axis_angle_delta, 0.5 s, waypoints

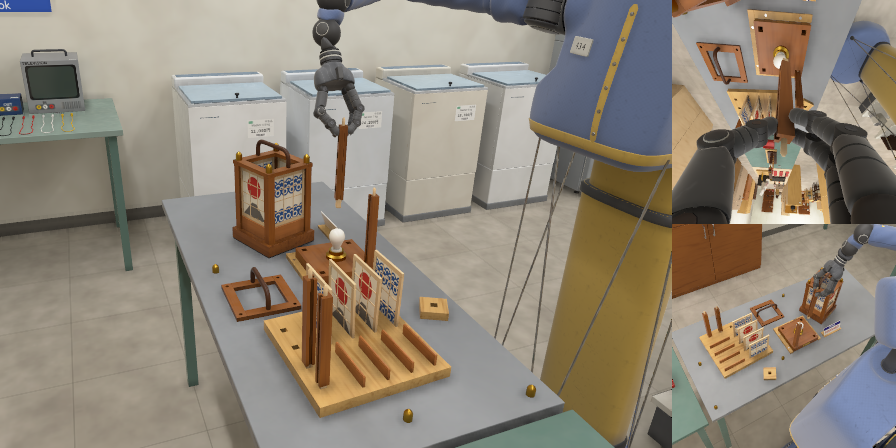R 630 -376 1197, 5 50 -86, -100 8 -2, 13, tips 0 -19 176, 15 16 177, -15 17 178. Base. Camera 1362 958 1620, -43 -80 -42, -89 46 4

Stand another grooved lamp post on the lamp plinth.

position: -4.6 -1.9 -7.7; rotation: 0.02 0.98 -0.21 0.7; gripper: 0.0; thumb: 0.0 1.1 -0.4; index: 0.0 -0.7 -0.3; middle: 0.0 -1.3 -0.5
base: 0.0 0.0 0.0
